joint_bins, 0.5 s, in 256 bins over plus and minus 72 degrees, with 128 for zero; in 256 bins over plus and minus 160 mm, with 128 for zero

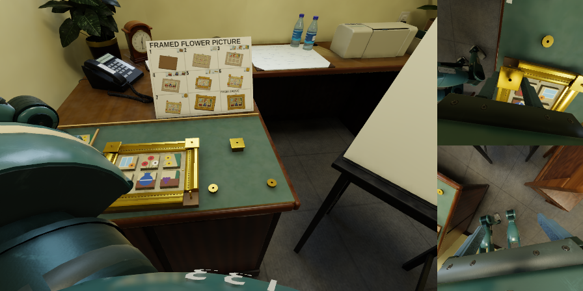R joints 115 50 -92 117 -68 98 -112, 373 -185 1047, 0 0 -100, 0 -100 0, 110. L joints 60 132 -91 131 90 -60 130, 138 496 851, -1 0 -100, 75 66 -1, 47. Torso joints 340. Base. Head 37 43. Camera 95 50 1273, 58 44 -68, 61 -80 0

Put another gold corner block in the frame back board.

128 128 128 128 128 128 128 255 128 128 126 127 127 129 127 87 128 128 128 128 128 128
